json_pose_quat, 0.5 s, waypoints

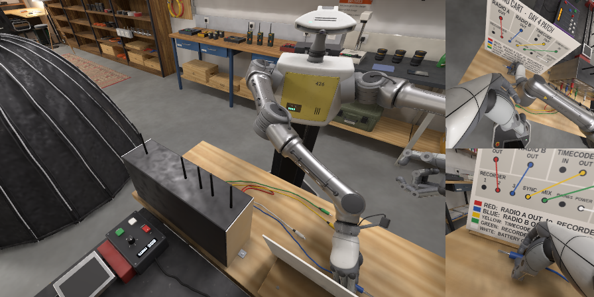R 760 230 880, 23 38 -90, 94 -31 10, 0, tips 18 38 122, 20 62 123, 7 47 74, -11 44 66. L 590 243 1184, -45 -75 -48, -64 -11 76, 13, tips 16 -30 122, 18 -72 124, 6 -46 80, -11 -43 71. Base. Camera 1086 -18 1576, -71 -29 -64, -36 93 -3
{"right": {"position": [0.760, 0.230, 0.880], "rotation": [0.089, -0.782, -0.580, -0.210], "gripper": 0.000, "thumb": [0.018, 0.038, 0.122], "index": [0.020, 0.062, 0.123], "middle": [0.007, 0.047, 0.074], "ring": [-0.011, 0.044, 0.066]}, "left": {"position": [0.590, 0.243, 1.184], "rotation": [0.507, 0.744, -0.435, -0.008], "gripper": 0.013, "thumb": [0.016, -0.030, 0.122], "index": [0.018, -0.072, 0.124], "middle": [0.006, -0.046, 0.080], "ring": [-0.011, -0.043, 0.071]}, "base": [0.000, 0.000, 0.000]}

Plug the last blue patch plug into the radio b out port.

{"right": {"position": [0.728, 0.172, 0.946], "rotation": [0.096, -0.833, -0.498, -0.222], "thumb": [0.019, 0.053, 0.116], "index": [0.022, 0.047, 0.116], "middle": [0.007, 0.048, 0.068], "ring": [-0.011, 0.045, 0.061]}, "left": {"rotation": [0.506, 0.744, -0.435, -0.008], "gripper": 0.012, "index": [0.018, -0.072, 0.123], "middle": [0.006, -0.047, 0.079]}}
